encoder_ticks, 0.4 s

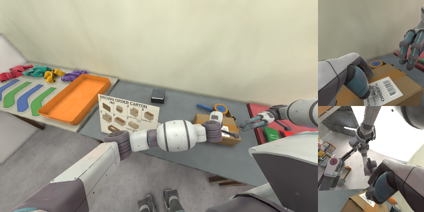R joints 75 86 -121 71 0 106 33, 273 -595 178, -2 79 -62, -2 62 79, 21, tips 22 37 153, 30 78 155, 6 78 154. L joints 52 -6 -92 98 0 -65 85, 355 -478 138, -1 -44 -90, -86 46 -22, 34, tips 25 -31 154, 30 -86 154, 6 -86 155. Torso joints 557. Base. Head -14 52. Camera 116 -18 771, 60 -15 -78, -25 -97 0
2896,3024,667,2852,2053,3251,2429,21,22,37,153,30,78,155,6,78,154,2636,1977,1001,3164,2044,1304,3011,34,25,-31,154,30,-86,154,6,-86,155,557,0,0,2048,1884,2636

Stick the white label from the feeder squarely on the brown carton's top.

2902,3033,671,2862,2047,3248,2437,31,22,31,153,30,85,155,6,85,154,2670,2049,1022,3255,2083,1283,2995,47,17,-22,153,30,-91,154,6,-91,154,557,0,0,2048,1883,2636
